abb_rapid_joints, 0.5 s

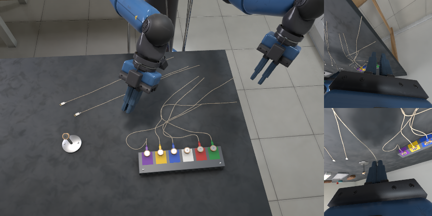R joints -30 16 95 -33 -88 53, 592 -66 89, 56 -31 -77, 48 88 -1, 5. L joints 25 5 120 24 -111 -50, 476 306 114, 34 -26 -91, 59 81 -1, 14. Torso joints 717. Camera 916 14 691, -48 2 -88, -5 100 5
T_ROB_R: MoveAbsJ [-29.6,15.8,95.1,-33.3,-87.7,52.5], vmax, fine, tool0;
T_ROB_R: g_MoveTo 4.8;
T_ROB_L: MoveAbsJ [24.7,5.5,119.8,23.6,-110.9,-49.6], vmax, fine, tool0;
T_ROB_L: g_MoveTo 14.2;
Set_torso [717.1];

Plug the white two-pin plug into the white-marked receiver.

T_ROB_R: MoveAbsJ [-34.3,23.7,79.2,-22.4,-69.4,34.9], vmax, fine, tool0;
T_ROB_R: g_MoveTo 0.0;
